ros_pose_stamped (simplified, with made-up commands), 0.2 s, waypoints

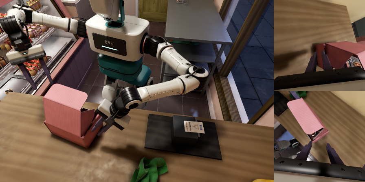R 491 -155 237, 19 30 -94, 76 -65 -6, 62. L 546 154 128, 25 -51 -82, 3 -84 54, 20. Base. Camera 811 452 767, -63 -27 -73, -40 91 1
right_pose: {position: {x: 0.4914, y: -0.1546, z: 0.2373}, orientation: {x: -0.895, y: -0.408, z: -0.149, w: 0.100}}
right_gripper: {position: 0.0616}
left_pose: {position: {x: 0.5465, y: 0.1538, z: 0.1278}, orientation: {x: 0.953, y: 0.048, z: 0.120, w: 0.276}}
left_gripper: {position: 0.0196}
base: {forward: 0.0000, left: 0.0000, turn_left: 0.000}

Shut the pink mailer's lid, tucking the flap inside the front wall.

right_pose: {position: {x: 0.5036, y: -0.1354, z: 0.2644}, orientation: {x: -0.818, y: -0.539, z: -0.139, w: 0.147}}
left_pose: {position: {x: 0.5797, y: 0.1480, z: 0.1220}, orientation: {x: 0.929, y: 0.033, z: 0.075, w: 0.362}}
base: {forward: 0.0001, left: -0.0001, turn_left: 0.000}
